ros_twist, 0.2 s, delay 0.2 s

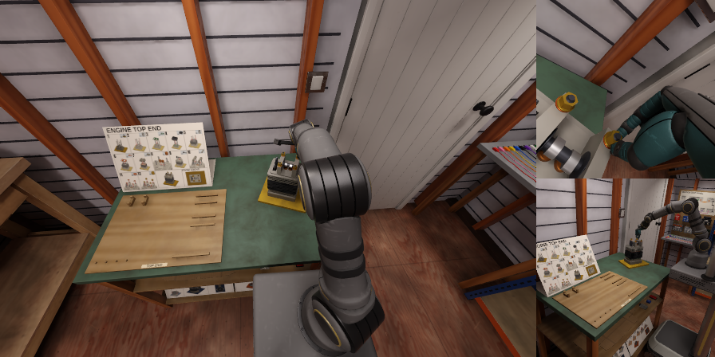R 574 -7 223, 1 0 -100, 91 -42 1, 0, tips 10 31 103, 14 46 104, 6 38 52. Base. Camera 16 152 745, 65 -4 -76, -6 -100 0

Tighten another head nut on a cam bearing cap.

twist: {linear: {x: 0.004, y: 0.003, z: -0.003}, angular: {x: 0.00, y: 0.00, z: 0.00}}
gripper: {position: 0.000}
thumb: {thumb_x: -0.007, thumb_y: -0.024, thumb_z: 0.008}
index: {index_x: -0.003, index_y: 0.023, index_z: 0.008}
middle: {middle_x: 0.000, middle_y: 0.000, middle_z: 0.000}
cmd_vel: {linear: {x: 0.000, y: 0.000}, angular: {z: 0.00}}
